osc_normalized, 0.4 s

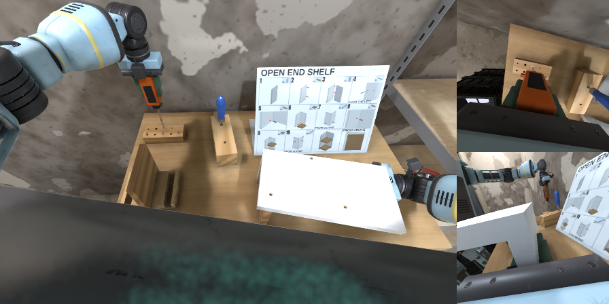R 442 -281 104, 4 100 3, 100 -4 0, 18. L 608 338 206, -1 0 -100, 18 -98 0, 42. Base. Head 9 53. Camera 95 11 627, 59 9 -80, 15 -99 0

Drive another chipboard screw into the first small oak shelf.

[0.000, 0.000, 0.000, 0.000, 0.000, 0.000, 0.99, -0.002, 0.000, 0.015, 0.000, 0.000, 0.000, 0.42, 0.000, 0.000, 0.000, 0.000, 0.000]
